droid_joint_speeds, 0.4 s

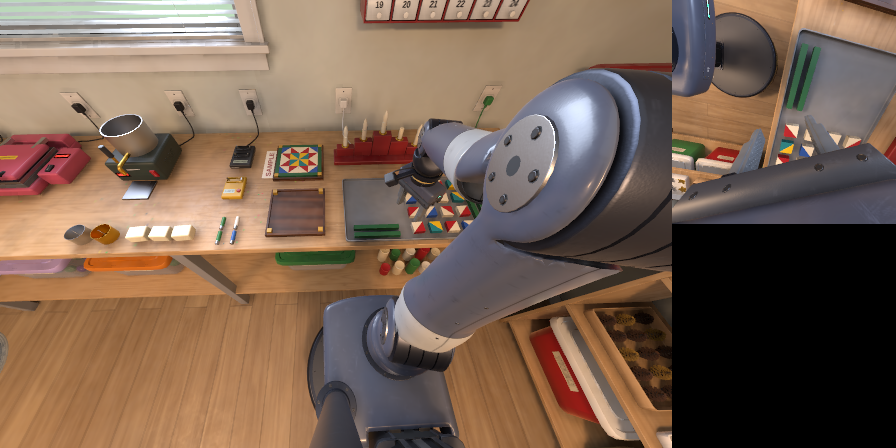R joints 12 10 107 0 62 49, 372 -70 187, 0 -1 -100, 87 48 0, 60. Torso joints 535. Base. Camera 10 150 687, 54 -3 -84, -5 -100 0

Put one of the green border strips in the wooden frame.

[-0.45, 0.42, -0.10, 0.00, -0.33, 1.54, 0.46, 0.000, 0.000, 0.000, 0.000]
